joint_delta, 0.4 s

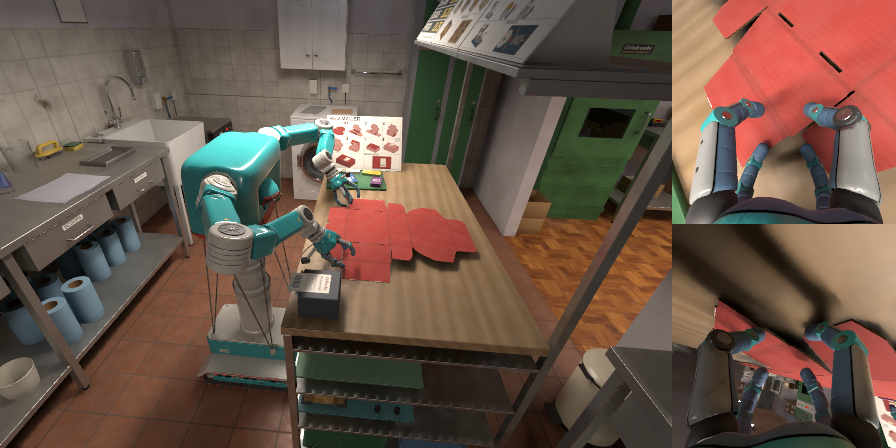R joints 68 82 -75 141 42 -57 8, 436 -244 33, 62 22 -75, 1 96 29, 59, tips 0 -36 123, 38 0 123, 0 37 123, -37 0 123. L joints 74 66 -77 139 -140 69 15, 437 169 33, 62 -23 -75, 0 -96 29, 58, tips 0 37 123, 36 0 123, 0 -35 123, -37 0 124. Torso joints 373. Base. Camera 479 -1111 688, -7 85 -52, 100 10 3

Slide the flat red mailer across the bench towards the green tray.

R429550519477470671541502t500498501i511500502m500501500r500500500 L408557536502433355548503i500500500m500497501r488500501
